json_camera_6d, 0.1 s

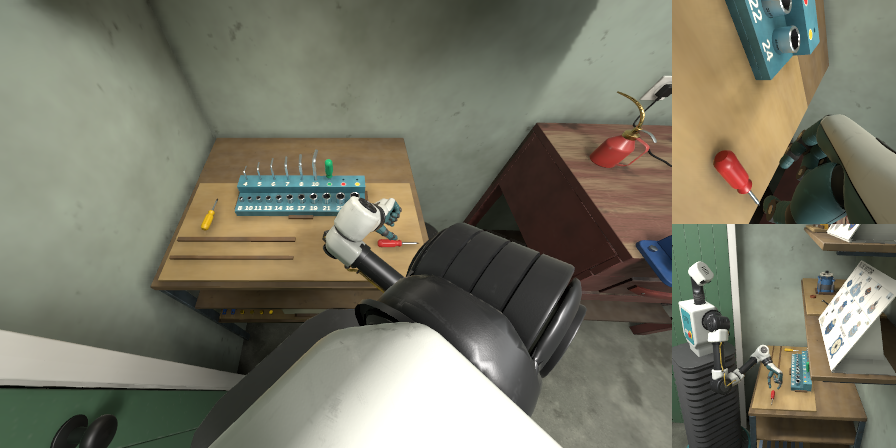R 157 16 684, 64 51 57, 0 -75 67, 19, tips 15 23 124, 15 71 125, 6 43 74, -10 40 66, -22 39 60. Base. Head -43 55. Camera 659, 0 -57 -82
{"arm": {"position": [0.157, 0.016, 0.684], "rotation": [-0.768, 0.426, 0.478, 0.000, -0.746, 0.666], "gripper": 0.019, "thumb": [0.015, 0.023, 0.124], "index": [0.015, 0.071, 0.125], "middle": [0.006, 0.043, 0.074], "ring": [-0.010, 0.040, 0.066], "little": [-0.022, 0.039, 0.060]}, "base": [0.000, 0.000, 0.000], "head": [-0.745, 0.966]}

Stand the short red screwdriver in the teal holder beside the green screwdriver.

{"arm": {"position": [0.157, 0.018, 0.686], "rotation": [-0.769, 0.426, 0.478, 0.000, -0.746, 0.665], "gripper": 0.019, "thumb": [0.015, 0.023, 0.124], "index": [0.014, 0.071, 0.125], "middle": [0.006, 0.044, 0.074], "ring": [-0.010, 0.040, 0.066], "little": [-0.022, 0.039, 0.059]}, "base": [0.000, 0.000, 0.000], "head": [-0.744, 0.964]}
